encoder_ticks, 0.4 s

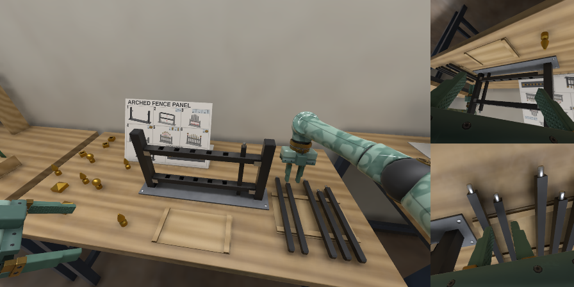R joints 80 47 -68 57 124 -122 -107, 558 -416 79, -24 10 -97, -38 -92 0, 28. L joints 67 81 -58 129 119 -57 -12, 448 223 215, 29 -65 -70, 92 40 0, 110. Torso joints 231. Base. Head -14 36. Camera 198 -22 561, 79 -20 -58, -25 -97 0
2960,2579,1272,2701,3464,656,834,28,2813,2972,1390,3512,3398,1400,1908,110,231,0,0,2048,1885,2452

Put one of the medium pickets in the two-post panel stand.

2955,2576,1274,2698,3457,663,829,28,2813,2972,1390,3512,3398,1400,1908,110,231,0,0,2048,1885,2452
